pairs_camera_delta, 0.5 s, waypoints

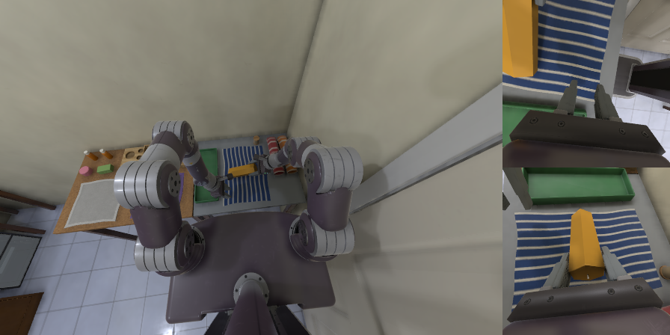R 1 9 945, -66 24 71, -8 -96 25, 56. L -123 132 888, 38 42 83, 9 87 -48, 34. Base. Camera 913, 0 -49 -87

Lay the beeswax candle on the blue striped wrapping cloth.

R: position x=+22 y=+10 z=+41 rotation rx=-0.1 ry=+0.7 rz=+0.1 grip=-9 | base forward=+0 left=+0 turn_left=+0.0
